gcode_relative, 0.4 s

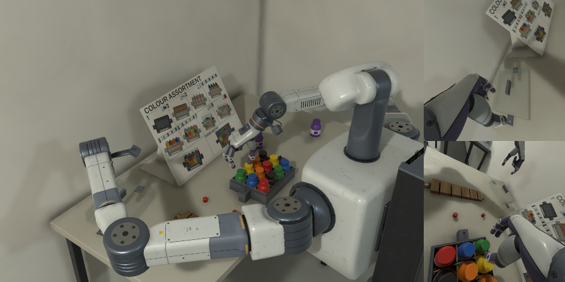R 515 -90 888, 2 -1 -100, 49 87 0, 42, tips 15 18 125, 24 75 125, 6 75 125, -10 41 61, -22 40 55. L 656 325 935, 0 0 -100, -87 49 0, 41, tips 15 -7 126, 16 -82 126, 6 -43 73, -10 -40 65, -21 -39 59. Base. Camera -391 857 1833, 62 -56 -55, -68 -73 -2

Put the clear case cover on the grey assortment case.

T1 G91 G1 X8.0 Y-22.7 Z65.9 A0.1 B0.4 C-5.1 S42.3
T1 M100 (ring) 0.2 0.1 2.7
T1 M100 (little) -0.2 0.2 3.5
T2 G91 G1 X31.9 Y-35.8 Z-28.0 A-0.1 B0.4 C-23.2 S46.5
T2 M100 (thumb) -0.5 -2.2 -0.2
T2 M100 (index) -0.5 -1.3 0.3
T2 M100 (middle) -0.8 0.0 -0.1
T2 M100 (ring) 0.8 0.0 0.1
T2 M100 (little) -0.4 0.0 0.5
